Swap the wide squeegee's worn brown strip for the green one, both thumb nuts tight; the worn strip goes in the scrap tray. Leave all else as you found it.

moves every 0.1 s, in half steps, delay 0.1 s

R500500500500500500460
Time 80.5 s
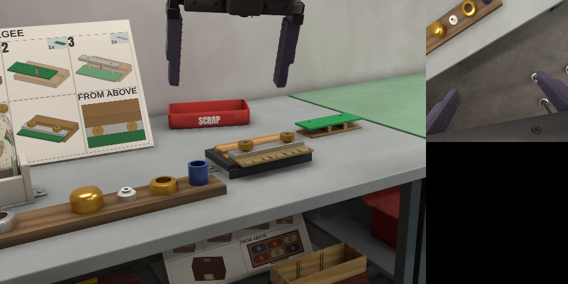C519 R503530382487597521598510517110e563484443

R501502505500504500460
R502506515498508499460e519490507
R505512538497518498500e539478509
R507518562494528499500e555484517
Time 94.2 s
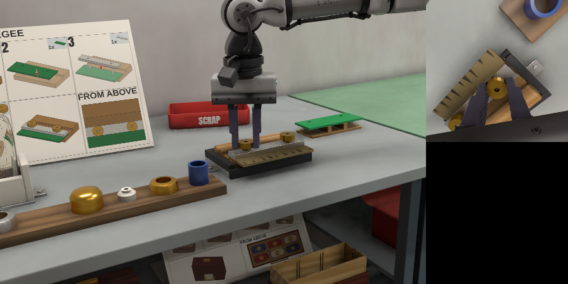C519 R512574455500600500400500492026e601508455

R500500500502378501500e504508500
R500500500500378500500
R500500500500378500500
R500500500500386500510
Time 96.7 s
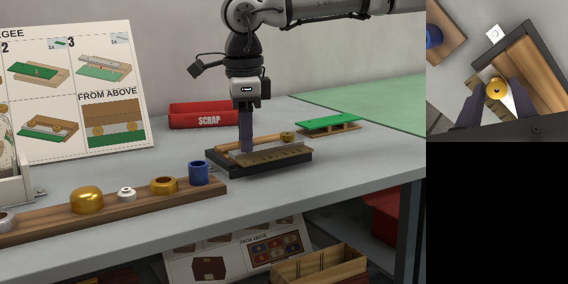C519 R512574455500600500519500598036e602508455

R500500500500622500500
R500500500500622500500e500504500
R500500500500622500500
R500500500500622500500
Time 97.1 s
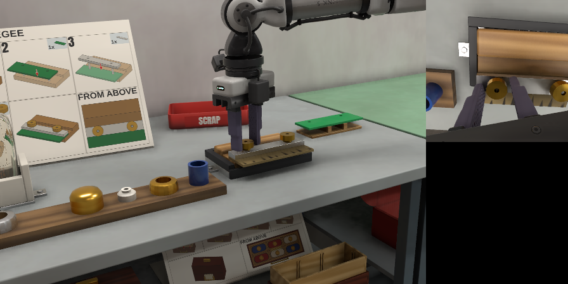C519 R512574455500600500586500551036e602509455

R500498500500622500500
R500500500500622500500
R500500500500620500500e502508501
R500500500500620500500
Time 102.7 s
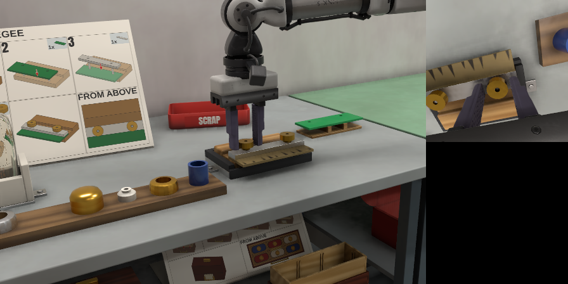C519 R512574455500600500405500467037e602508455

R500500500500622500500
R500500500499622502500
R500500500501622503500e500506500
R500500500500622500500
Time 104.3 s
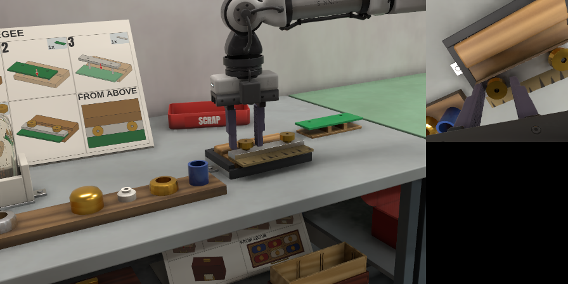C519 R512574455500600500599500512037e602508455

R500500500500620500500e500502500
R500500500500620500500
R500500500500614500500
R500500500500576500500
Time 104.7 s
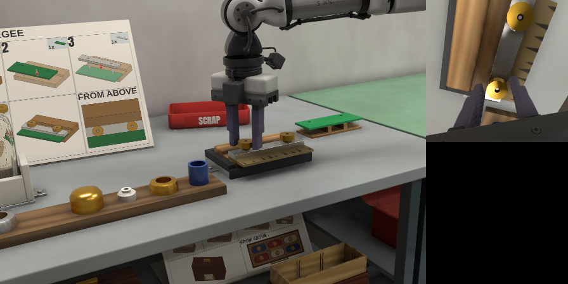C519 R512574455500600500569500427037e602508455

R500500500500532500500
hold
R500500500500500500479
hold
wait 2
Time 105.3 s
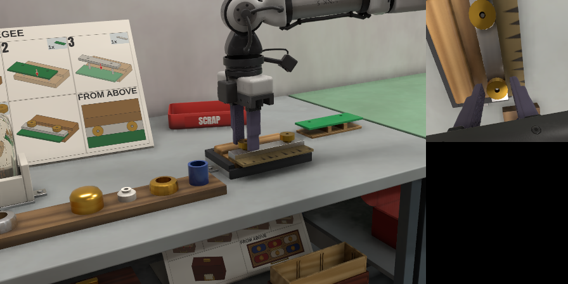C519 R512574455500600500549500413037e602508455

hold
hold
R500500500500492500500
R500500500500454500500
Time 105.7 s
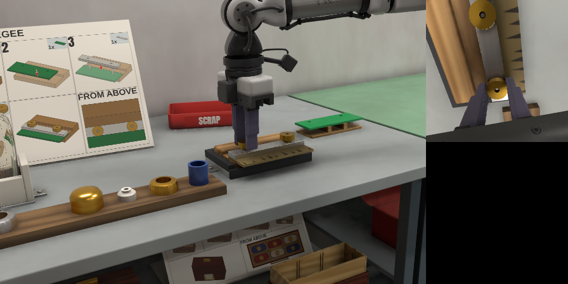C519 R512574455500600500550500413027e602508455

R500500500500410500500
R500500500500384500500e504506500
R500500500500380500500
R500500500500378500500
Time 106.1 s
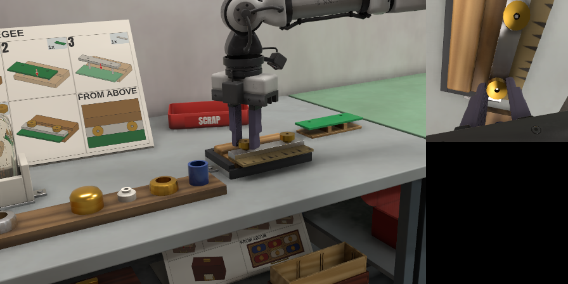C519 R512574455500600500585500448027e602508455

R500500500500378500500
R500500500500378500500
R500500500500378500500
R500500500500378500500
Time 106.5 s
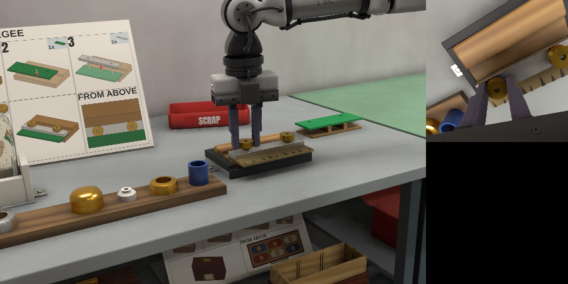C519 R512574455500600500592500538027e602508455

R500500500500378500500
R500500500500378500500e500504500
R500500500500378500500
R500500500500378500500
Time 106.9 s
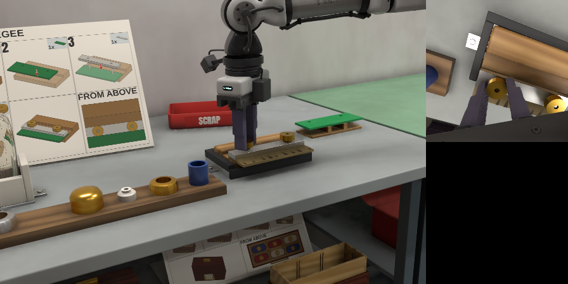C519 R512574455500600500533500594027e602508455

R502500501500378500500
R502500501500378500500
R502500501500378500500
R500500500502378501500
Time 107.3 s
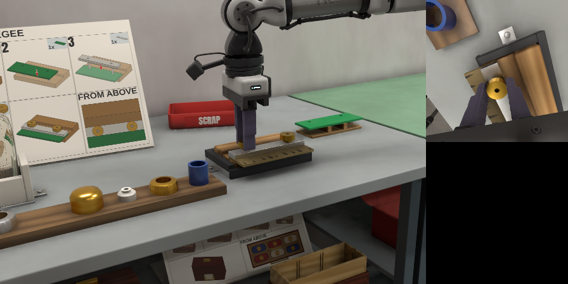C519 R512574455500600499461500592027e602508455

R500500500502380501500
R499500502500380500500e500504500
R499500502500378500500
R499500502500378500500
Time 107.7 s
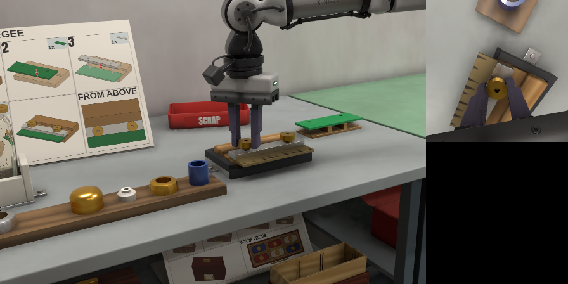C519 R512574455500600500406500534027e602508455

R500500500502378501500
R500500500502378501500
R500500500500378500500
R500500500500378500500
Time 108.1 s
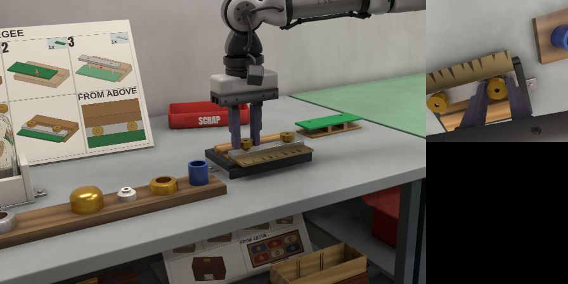C519 R512574455500600500412500452027e602508455

R500500500500386500510
R500500500500424500500
R500500500500468500500
hold
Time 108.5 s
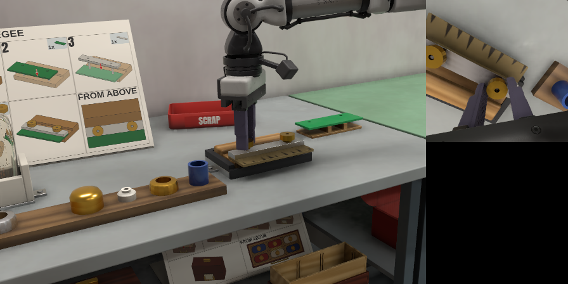C519 R512574455500600500466500406036e602508455

hold
hold
R500500500500546500500
R500500500500592500500
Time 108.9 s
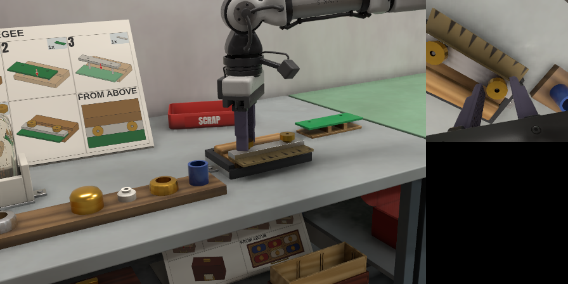C519 R512574455500600500460500408037e602507455

R500500500500620500500
R500500500500622500500e502510501
R500500500500622500500
R500500500500622500500
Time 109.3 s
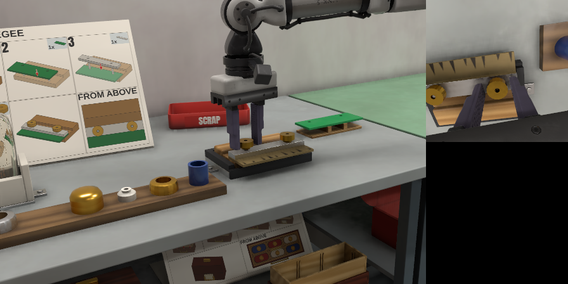C519 R512574455500600500409500458037e602508455

R500502500500622500500
R500500500500622500500
R500500500500622500500
R500500500502622501500
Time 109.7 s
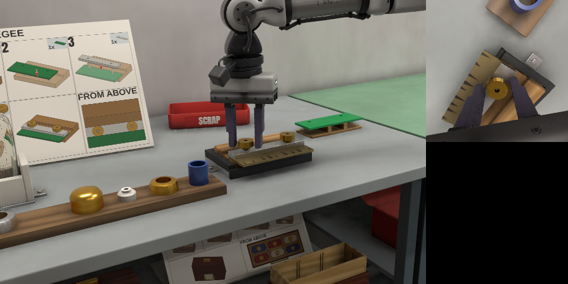C519 R512574455500600500413501549037e601508455

R500500500502622501500
R500500500499620502500
R500498500499620502500e500508500
R500500500500622500500
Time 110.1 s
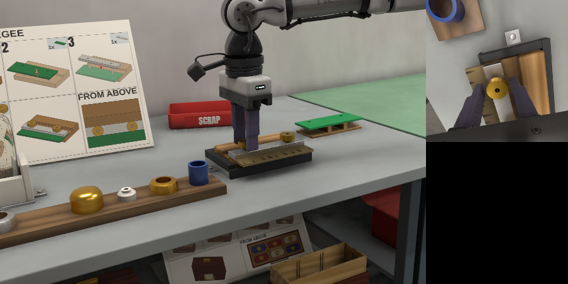C519 R512574455500600500467500594037e602508455

R500500500500622500500
R500500500500622500500
R500500500500622500500
R500500500500622500500
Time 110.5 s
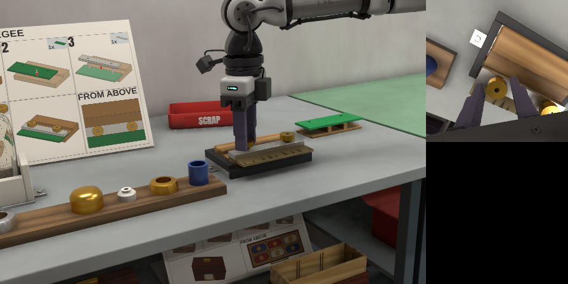C519 R512574455500600500557500582037e602508455

R500500500500622500500
R500500500500622500500
R500500500500622500500e504506500
R500500500500622500500
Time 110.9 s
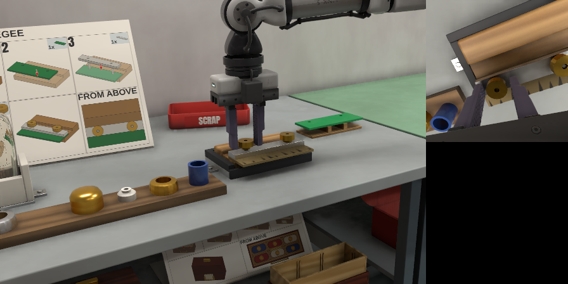C519 R512574455500600500599500512037e602508455

R500500500500620500500
R500500500500620500500
R500500500500622500500
R500500500500614500500
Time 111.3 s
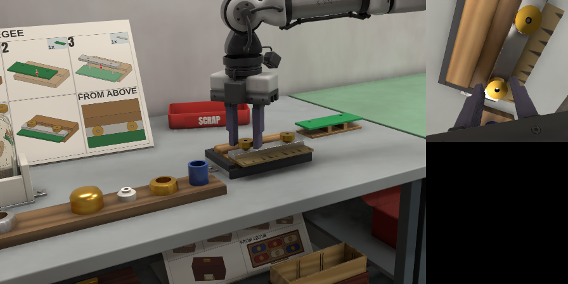C519 R512574455500600500575500434037e602508455

R500500500500576500500
hold
R500500500500506500500
R500500500500500500479
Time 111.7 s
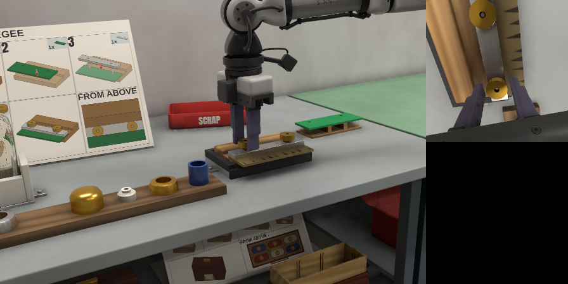C519 R512574455500600500550500413037e602508455

hold
hold
hold
hold
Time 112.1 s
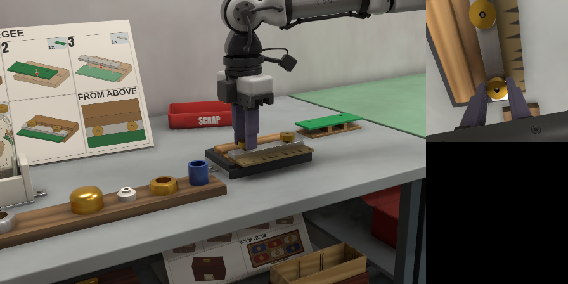C519 R512574455500600500550500413026e602508455

hold
R500500500500492500500
R500500500500454500500
R500500500500410500500
R500500500500384500500
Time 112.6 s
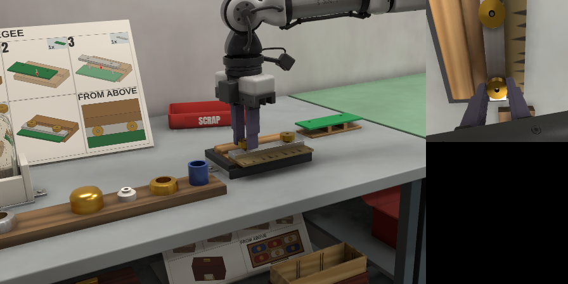C519 R512574455500600500573500431026e602508455

R500500500500378500500e500504500
R500500500500378500500
R500500500500378500500
R500500500500378500500
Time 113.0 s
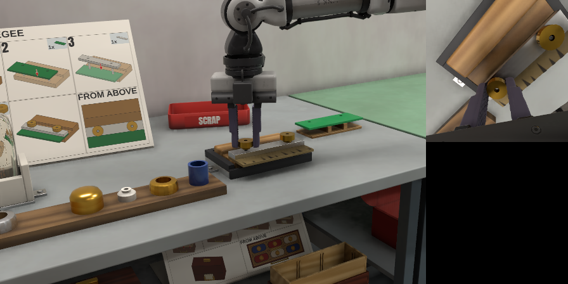C519 R512574455500600500600500498026e602508455

R500500500500378500500
R500500500500378500500
R500500500500378500500
R500500500500378500500e500504500
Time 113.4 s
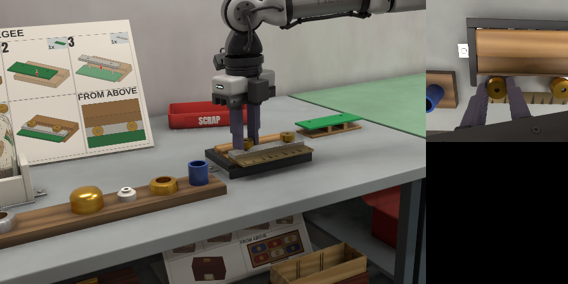C519 R512574455500600500561500580026e602507455

R500500500500380500500
R500500500500380500500
R500500500500378500500
R500500500502378501500
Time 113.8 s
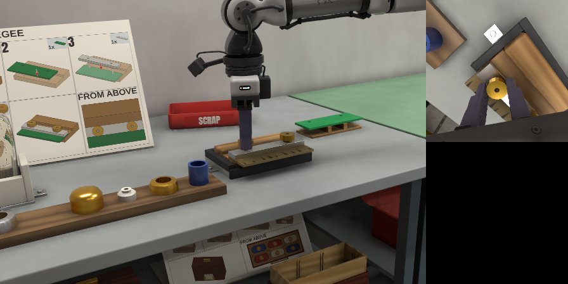C519 R512574455500600500493500600026e602508455

R500500500502378501500
R500500500500378500500
R500500500500378500500
R500500500500378500500
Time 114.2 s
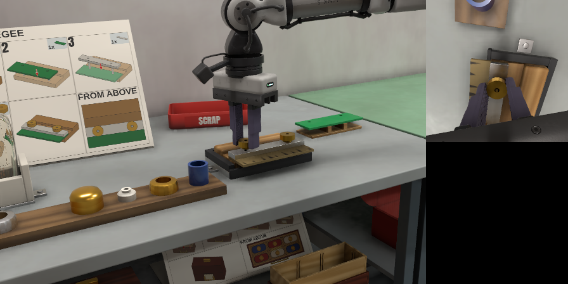C519 R512574455500600499415500552026e602508455

R500500500502378501500
R500500500501378498500e502508501
R500500500501378498500
R500498500500378500500
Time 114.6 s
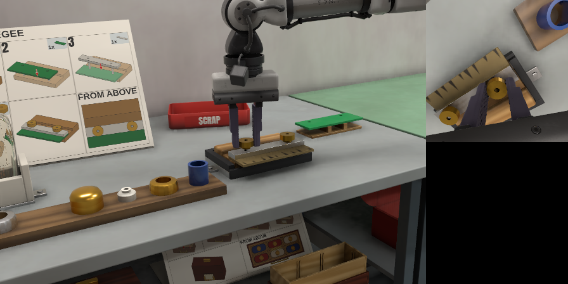C519 R512574455500600500404500471026e602508455

R500498500500378500500
R500496500500378500500
R500496500501386498500
R500498500500426500500
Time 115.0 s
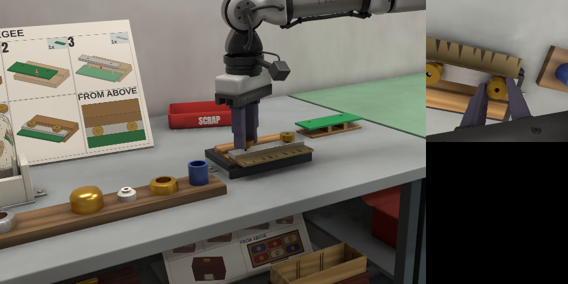C519 R512573455500600500448500415026e602508455

R500500500500468500500
hold
hold
hold
R500488500
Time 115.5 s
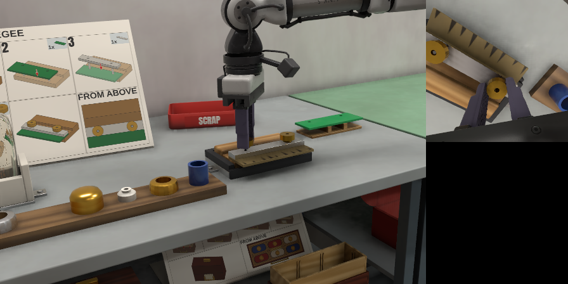C519 R512573455500600500469500405026e602508455

R500476500500504500500
R497468501500522500500
R492468502500544500500
R471476506500570500500
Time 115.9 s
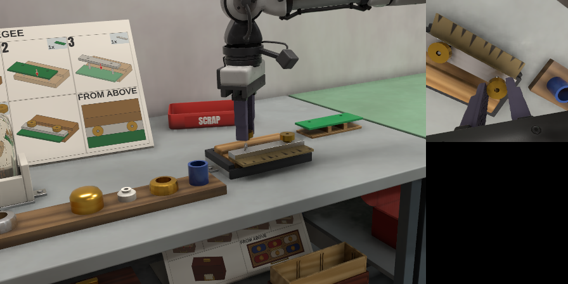C519 R511569455500600500460500408026e602506455

R449484511500588500500
R432494513500600500500
R427498517500606500500e425504493
R425502516500608500500e427508489
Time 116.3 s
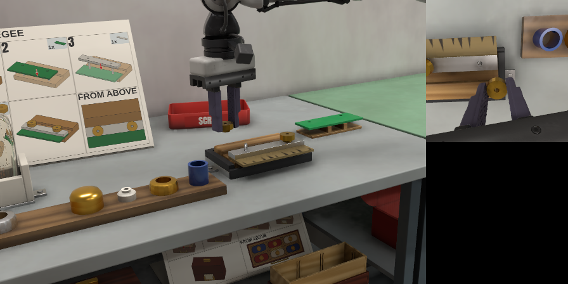C519 R501566457500600500415500448026e593503455

R427504517501608503500
R435512515502608501500
R446522512502608501500
R461536507500606500500
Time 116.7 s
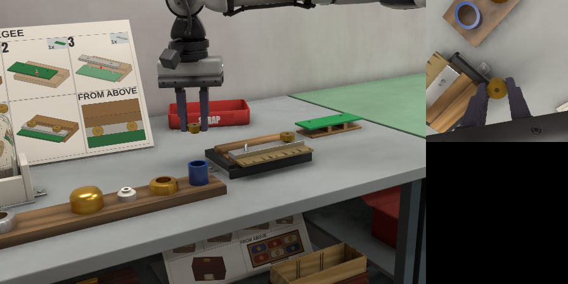C519 R487568460501600500402501520026e578504452

R474548505501606503500
R486558503501602503500
R495560501502594501500
R500554500500576500500
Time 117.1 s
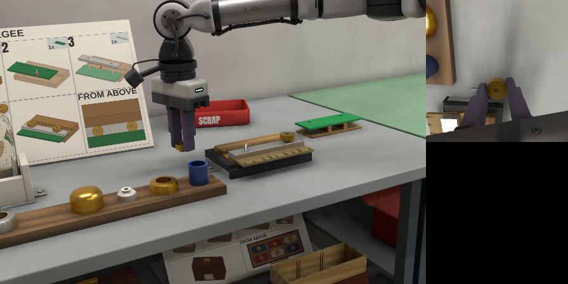C519 R483577461500600500439500579026e572508450

R500540500500556500500
R502524501500532500500
R502512501500512500515
hold
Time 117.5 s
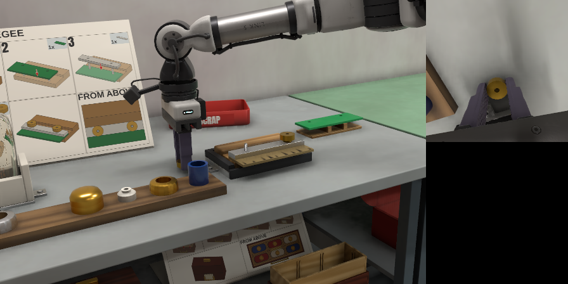C519 R483585461500600500469500595026e571513450

hold
hold
hold
hold
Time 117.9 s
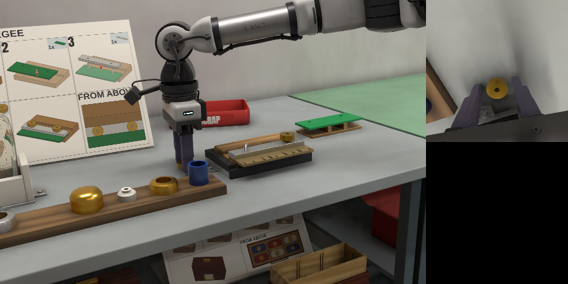C519 R483585461500600500469500595041e571513450

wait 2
R500492500500510500500
R500482500500522500500
R500464500500544500500
R500448500500562500500
R504436500500584500500
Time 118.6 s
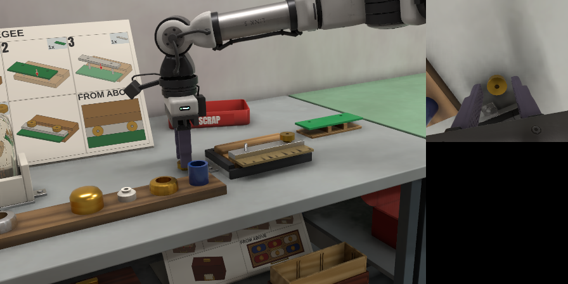C519 R483582461500600500484500599041e572511450

R512432500500598500500
R530442501500606500500e530470508
R547458503500608500500e548478513
R567478505500610500500
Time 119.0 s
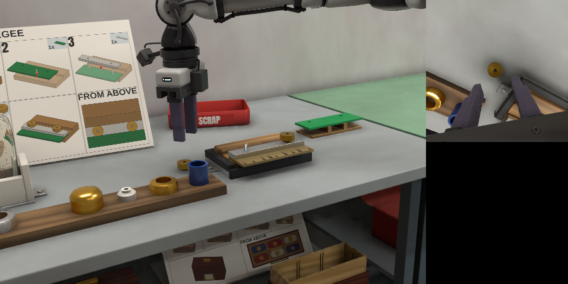C519 R487568462500600500553500585041e578503452

R579490505500610500500
R585498506498608499500
R587500506497608501500
R587500506499608502500
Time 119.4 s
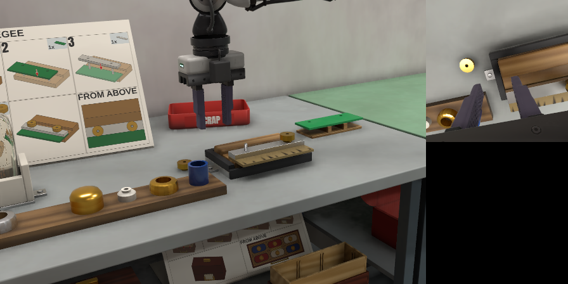C519 R500566463500600500594500534041e590501454

R589500507500608500500
R587502506498608499500
R586502507498608499500
R580504506498604499500
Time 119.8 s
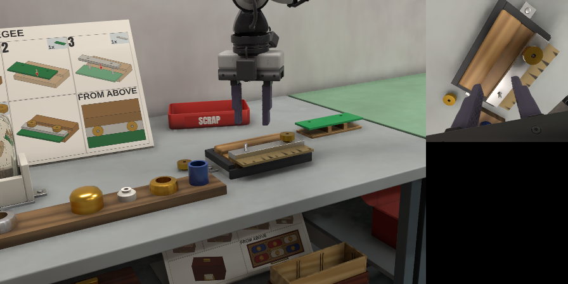C519 R518566464500600500592501461041e607497454

R570506504498596499500e563492489
R546514502500578500500e542502492
R522520502500556500500
R506518501500530500500
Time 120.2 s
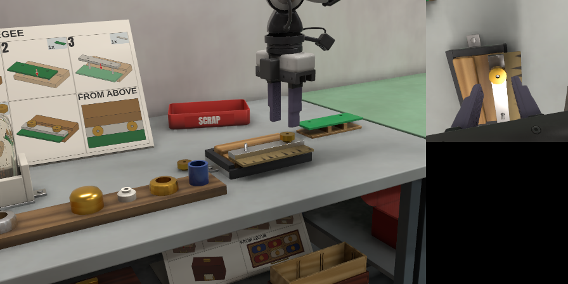C519 R531567465500600500550500413041e620496452

R500512500498512499500
hold
hold
hold
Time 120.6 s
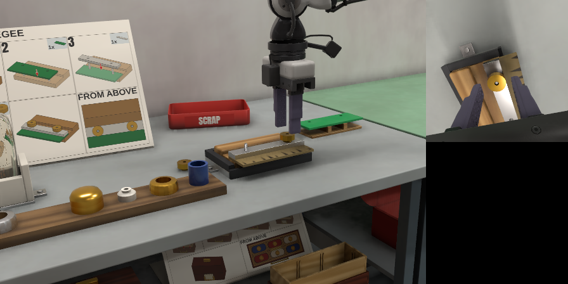C519 R532570465500600500537500407041e620497452

R500506500
R500512500
R500520500
R499522502
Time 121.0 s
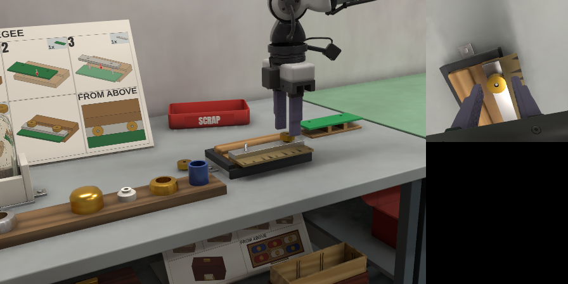C519 R532572465500600500537500407041e620498452

R499518502
R500510500
hold
R500502500
